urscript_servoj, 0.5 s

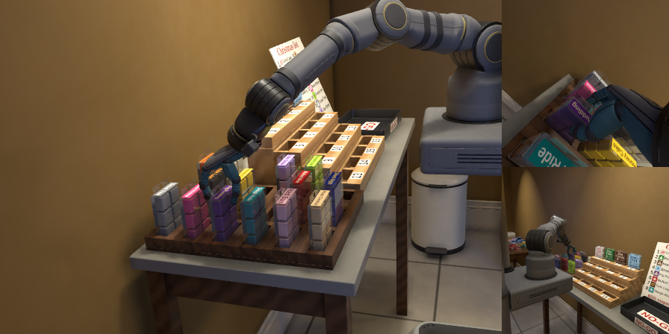R joints -37 67 24 51 -64 53 81, 530 414 882, 0 0 -100, 100 -4 0, 33, tips 13 17 104, 17 62 105, 4 62 105. Torso joints 573. Base. Camera 134 1269 1259, 34 -88 -32, -94 -33 -10
servoj([-0.6483, 1.1653, 0.4149, 0.8930, -1.1243, 0.9234, 1.4116])
rq_move(152)
set_thumb([0.013, 0.017, 0.104])
set_index([0.017, 0.062, 0.105])
set_middle([0.004, 0.062, 0.105])
set_torso([0.573])
set_base([0.000, 0.000, 0.0000])

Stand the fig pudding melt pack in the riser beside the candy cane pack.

rq_move(238)
set_thumb([0.014, 0.035, 0.101])
set_index([0.018, 0.049, 0.103])
set_middle([0.004, 0.053, 0.104])
